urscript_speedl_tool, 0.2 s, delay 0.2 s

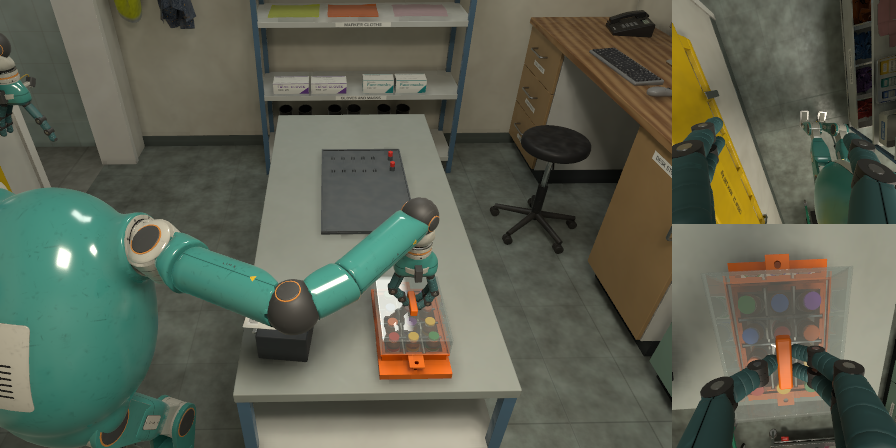R 166 814 795, 3 100 3, 100 -3 2, 10, tips 0 -13 145, 12 14 146, -12 14 146. L -833 646 1259, 0 100 0, 97 0 -26, 126, tips 0 75 145, 12 -74 147, -12 -74 147. Base. Camera 1772, 0 61 80, 100 0 0

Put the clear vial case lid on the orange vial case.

speedl(in_tool([0.001, -0.004, 0.024, -0.06, -0.05, 0.00]), a=5) # right
rq_move(255) # right
set_thumb([0.000, 0.000, 0.000]) # right
set_index([0.000, 0.000, 0.000]) # right
set_middle([0.000, 0.000, 0.000]) # right
speedl(in_tool([0.000, 0.000, 0.000, 0.00, 0.00, 0.00]), a=5) # left
rq_move(0) # left
set_thumb([0.000, 0.000, 0.000]) # left
set_index([0.000, 0.000, 0.000]) # left
set_middle([0.000, 0.000, 0.000]) # left
set_base([0.000, 0.000, 0.00])
